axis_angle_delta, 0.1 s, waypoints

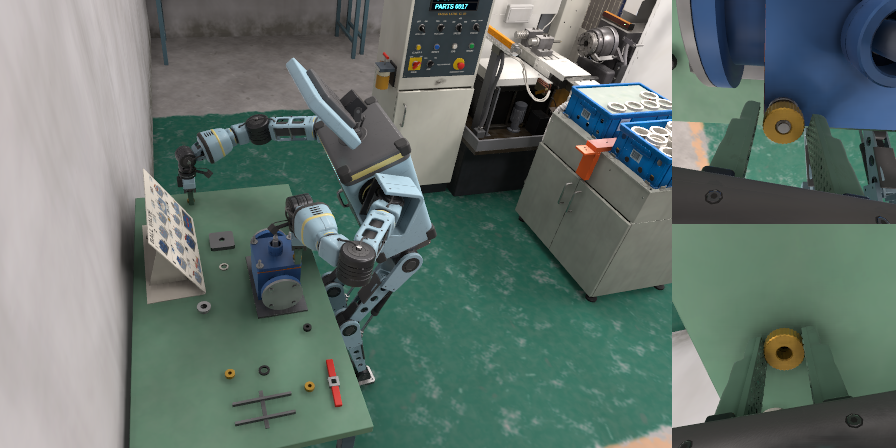R 644 -367 16, -1 0 -100, 0 100 0, 29. L 331 225 178, 0 -1 -100, -18 -98 1, 38. Base. Camera 649 1460 1357, -26 -73 -63, -96 28 8

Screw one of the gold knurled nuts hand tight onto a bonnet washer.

right position: -0.1 -0.1 0.1; rotation: -0.21 -0.06 -0.98 0.3; gripper: 0.0
left position: 0.0 0.0 0.0; rotation: 0.00 0.00 1.00 47.9
base: 0.0 0.0 0.0
